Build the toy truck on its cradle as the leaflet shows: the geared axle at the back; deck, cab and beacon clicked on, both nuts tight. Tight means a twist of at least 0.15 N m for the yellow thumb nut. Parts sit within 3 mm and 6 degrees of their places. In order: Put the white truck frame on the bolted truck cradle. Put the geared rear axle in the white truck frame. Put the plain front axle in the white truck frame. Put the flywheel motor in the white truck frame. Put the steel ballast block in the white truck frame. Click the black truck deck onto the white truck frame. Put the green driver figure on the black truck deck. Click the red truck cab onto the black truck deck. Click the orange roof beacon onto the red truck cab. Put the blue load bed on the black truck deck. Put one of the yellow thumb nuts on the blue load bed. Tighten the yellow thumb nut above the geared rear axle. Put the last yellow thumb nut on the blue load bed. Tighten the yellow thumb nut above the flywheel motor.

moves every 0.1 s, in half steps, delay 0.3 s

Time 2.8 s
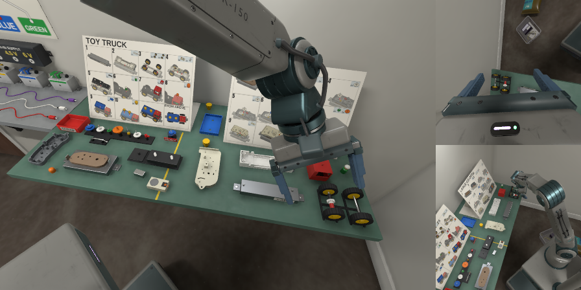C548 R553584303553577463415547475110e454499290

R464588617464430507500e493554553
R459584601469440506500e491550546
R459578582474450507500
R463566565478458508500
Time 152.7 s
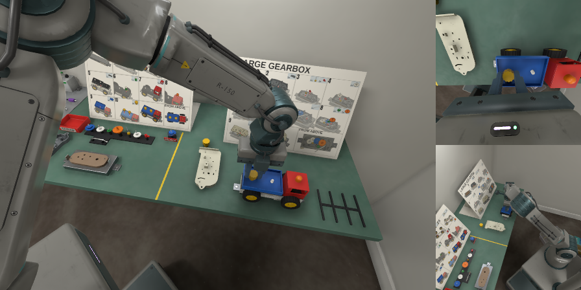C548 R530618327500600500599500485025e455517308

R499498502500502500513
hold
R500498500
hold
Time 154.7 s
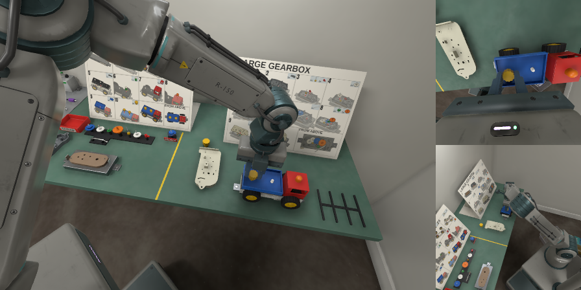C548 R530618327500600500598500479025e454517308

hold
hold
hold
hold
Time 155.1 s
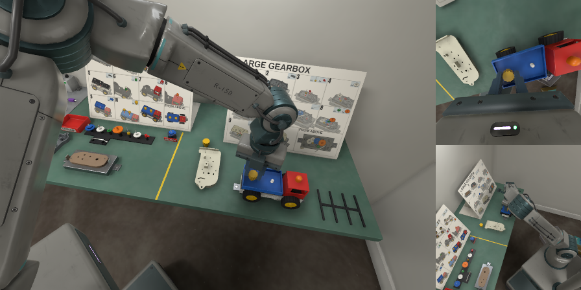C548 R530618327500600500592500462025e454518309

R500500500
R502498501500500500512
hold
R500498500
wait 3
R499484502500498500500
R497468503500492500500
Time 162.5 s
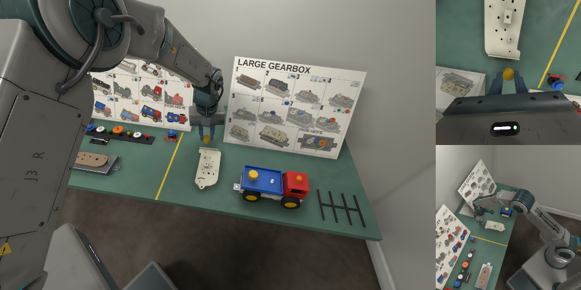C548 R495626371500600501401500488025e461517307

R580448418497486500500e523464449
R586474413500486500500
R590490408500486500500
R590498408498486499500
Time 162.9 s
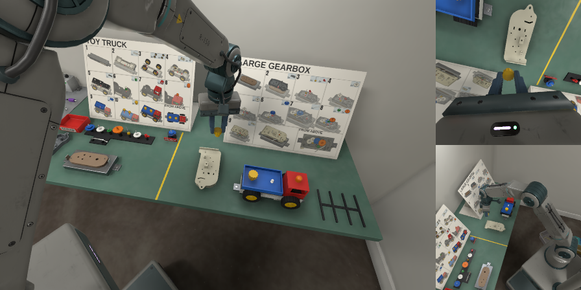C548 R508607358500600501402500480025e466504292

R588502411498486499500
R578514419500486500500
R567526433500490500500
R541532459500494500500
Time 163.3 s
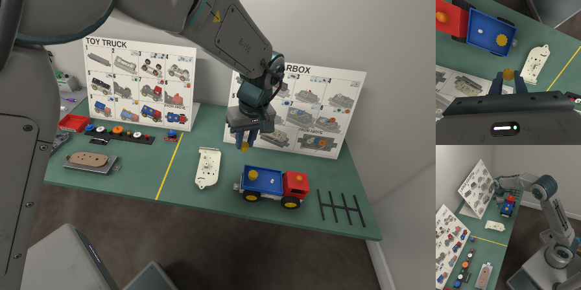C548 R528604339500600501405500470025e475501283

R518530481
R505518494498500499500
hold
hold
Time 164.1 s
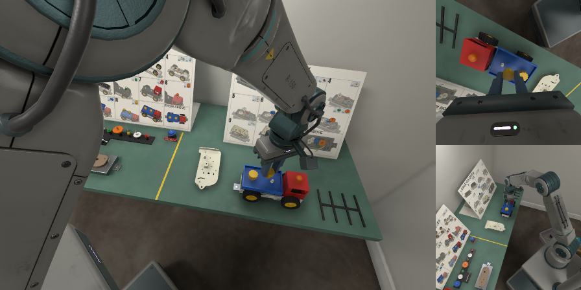C548 R540611326500600500407500464025e482503281

R513508497
R506512499
R503514500
R500512500
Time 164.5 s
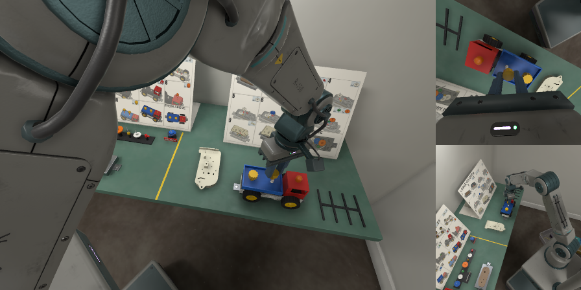C548 R544612325500600500407500464025e485505282

R500512500
R500512500
R500510500e498504509
hold
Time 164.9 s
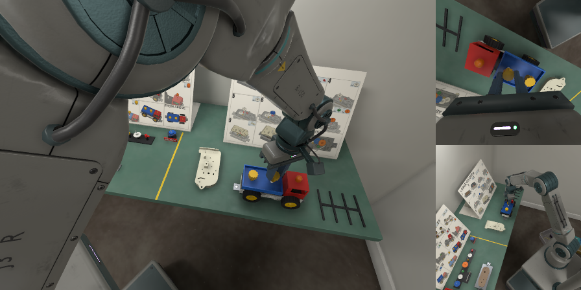C548 R544615325500600500407500464025e486506283

hold
hold
R500504500500544500500
R500504500500590500500
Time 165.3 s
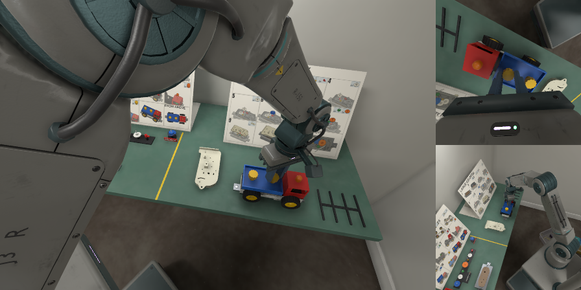C548 R544616325500600500407500464025e486506283

R500502500500608500500
R500502500500608500500
R500502500500610500500
R500502500500610500500e476514532
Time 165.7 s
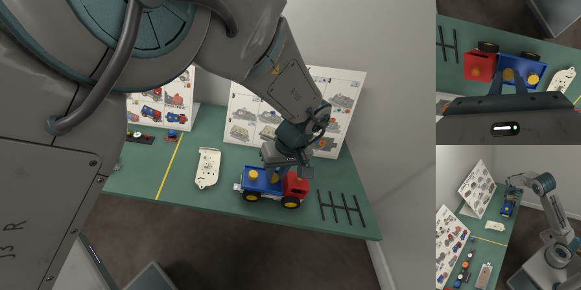C548 R544616325500600501400500505025e483507287

R500502500500608500500
R499502502500608500500
R499502502500610500500
R497502500500610500500
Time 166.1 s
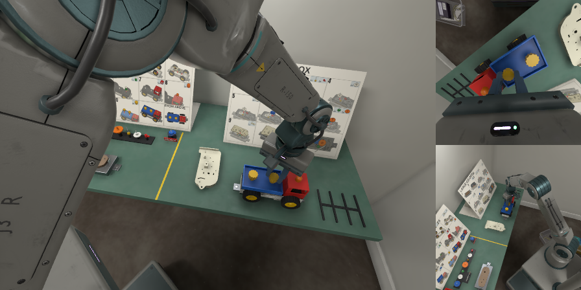C548 R545617325500600500435500576025e478510293

R497502500503608500500e475518531
R497502500503608500500
R497500503500610500500
R497500503500610500500
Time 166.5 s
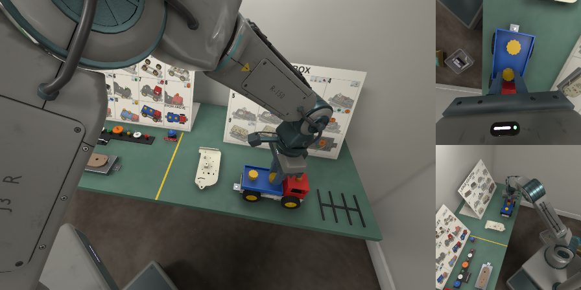C548 R545617325500600500499500600025e475512297

R496500502503608500500
R496500502503608500500
R497500503500608500500e478528531
R497500503500610500500
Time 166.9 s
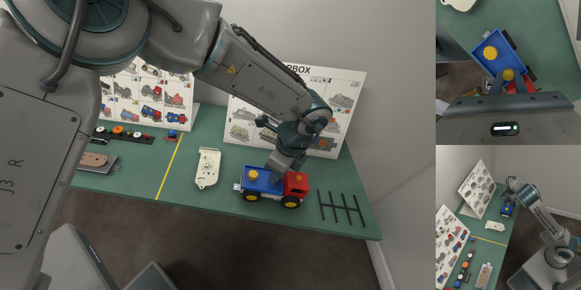C548 R545617324500600500578500562025e469517305

R497500503501610498500
R497500503503608500500
R497500503503608500500e483532525
R499498504500608500500
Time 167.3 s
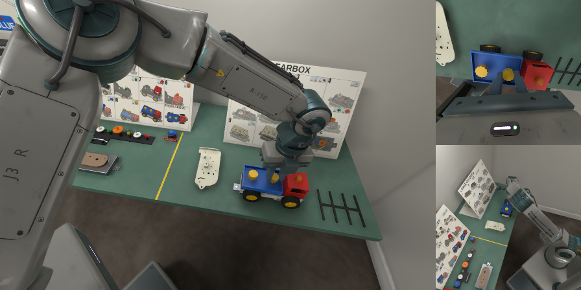C548 R544617324500600500599500486025e465523310

R499498504500608500500
R499498504502600501500
R497498503503564500500
hold
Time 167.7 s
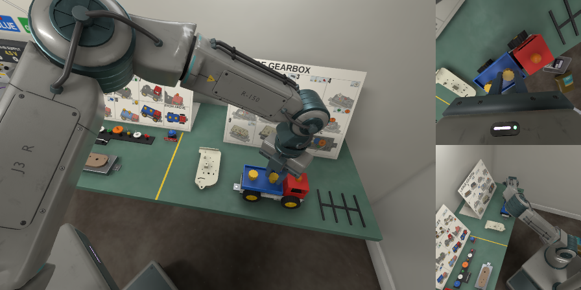C548 R544617325500600500559500419025e461529315

R500498503502504501500
hold
hold
R499498502503498500513
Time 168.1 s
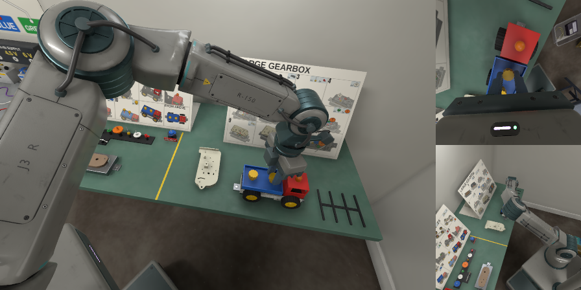C548 R544617325501600500524500403025e460531317

hold
hold
hold
R500500500500492500500
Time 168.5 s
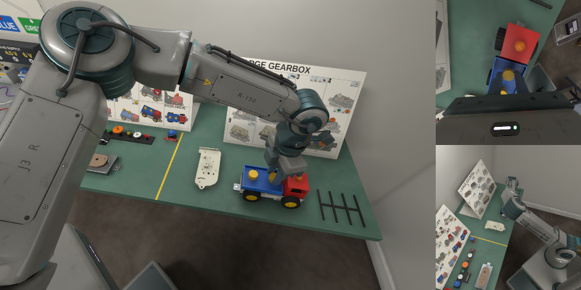C548 R544617325500600501524500403038e460531316

R500500500500454500500e504494495
R500500500500412500500
R501500498498392499500
R501498498498388499500
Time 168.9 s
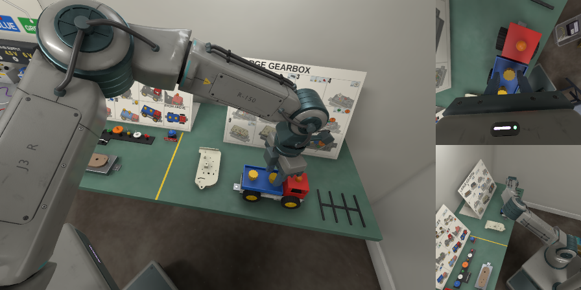C548 R544617325500600501530501405038e460530316

R500498500500388500500e515472479
R500500500500388500500
R500500500500388500500
R500498500500388500500
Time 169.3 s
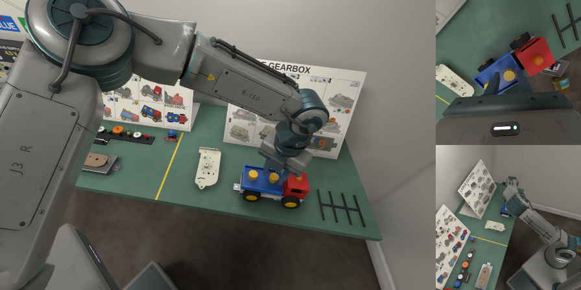C548 R544617325501600500584500445038e463525312

R500498500500388500500
R500500500500388500500e519478477
R500500500500388500500
R500500500500388500500
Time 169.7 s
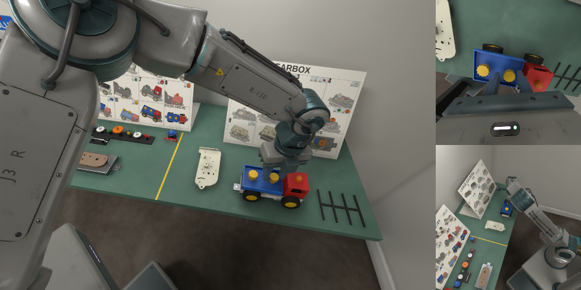C548 R544617325500600501597500526038e467519307

R501500498500388500500
R500498500500388500500
R500498500500388500500
R500500500498388499500e519486474
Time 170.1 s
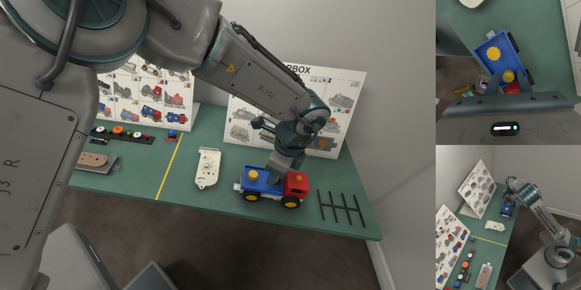C548 R544617325500600501536499593038e472513299

R500500500500388500500
R500500500500388500500
R501498498500388500500
R500500500500390500500e519490477
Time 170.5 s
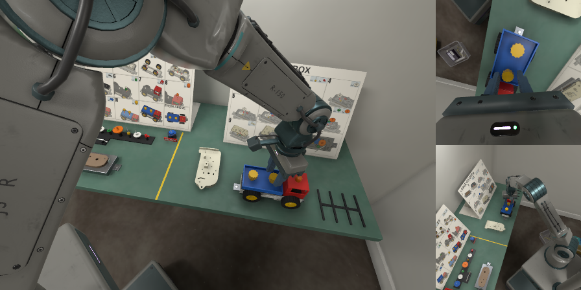C548 R544617325500600500454500589038e477509293

R500500500500390500500
R500500500500388500500
R501498498500388500500
R500500500500388500500
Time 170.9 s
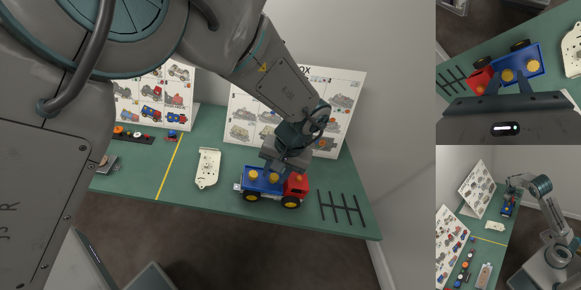C548 R544616325500600501403500526038e482507287

R500500500500388500500
R500500500500388500500
R500498500500388500500e518498478
R500500500500388500500
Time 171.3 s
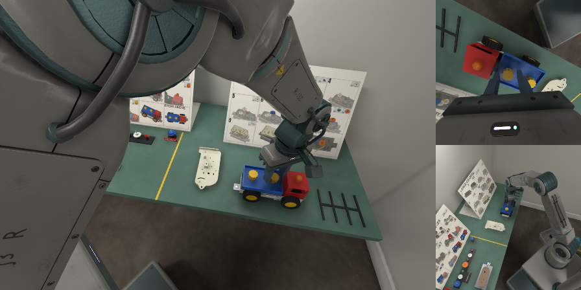C548 R544616325500600501416500445038e488506281

R500500500500388500500
R501500498500396500500
R500500500500436500500
R497500500500478500500
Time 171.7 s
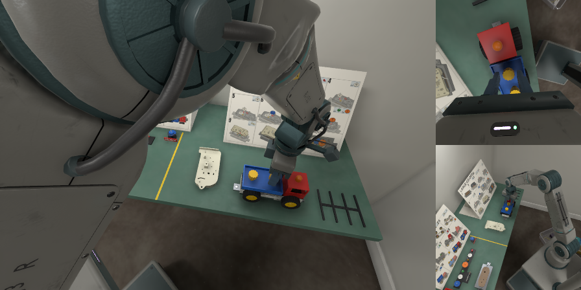C548 R544616325500600500485500401038e492506275

hold
hold
R503502500
R504504498500500500500
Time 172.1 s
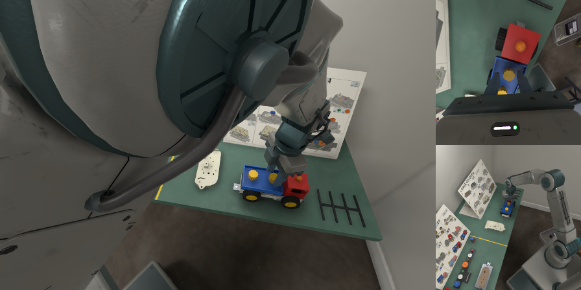C548 R544616325500600500524500403038e494506273

hold
R501500498500500500463
hold
hold
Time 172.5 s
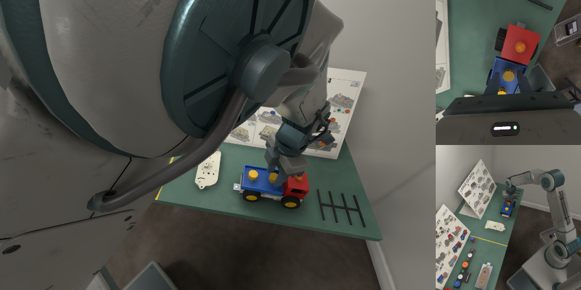C548 R545617325500600500524500403038e494506273

hold
R500500500500508500500
R500500500500546500500
R500500500502588501500
R500500500501608498500
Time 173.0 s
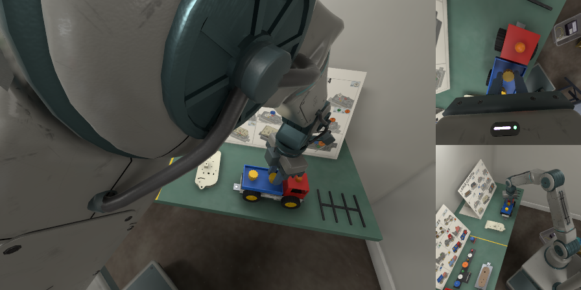C548 R545617325500600500523500403025e494506274

R500500500501612498500e470500530
R500500500500612500500
R499500502500612500500
R499500502500612500500
